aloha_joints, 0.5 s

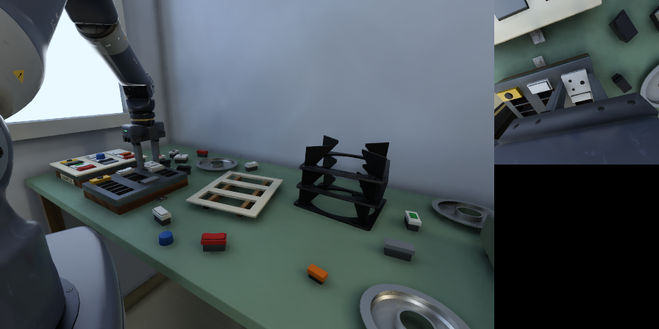R joints -63 55 65 0 59 -50, 312 499 858, 0 0 -100, 92 39 0, 44. Torso joints 491. Base. Camera 182 -241 1085, 53 79 -32, 83 -56 1
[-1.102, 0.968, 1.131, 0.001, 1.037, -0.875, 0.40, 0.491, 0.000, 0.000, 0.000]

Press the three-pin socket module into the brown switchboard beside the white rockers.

[-1.101, 0.979, 1.133, 0.000, 1.026, -0.874, 0.29, 0.489, 0.000, 0.000, 0.000]
